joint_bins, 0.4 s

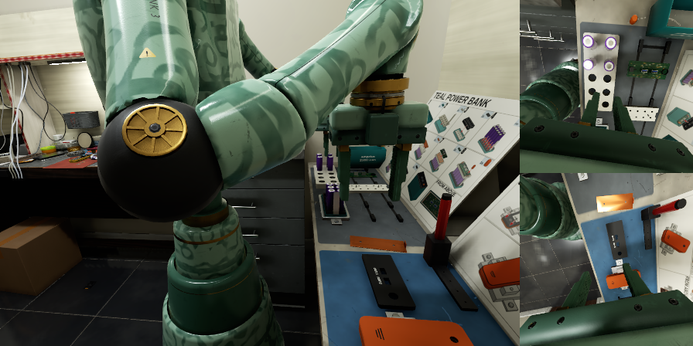R joints 10 43 -16 131 165 152 -106, 315 -289 175, 0 0 -100, 99 -13 0, 57. L joints 41 41 -63 108 87 -110 -14, 382 200 95, 0 0 -100, 96 -29 0, 25. Torso joints 430. Base. Camera 173 -648 338, -3 94 -33, 100 1 -6

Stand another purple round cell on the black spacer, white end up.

128 128 128 128 128 128 128 133 120 148 139 122 124 148 125 57 128 128 128 128
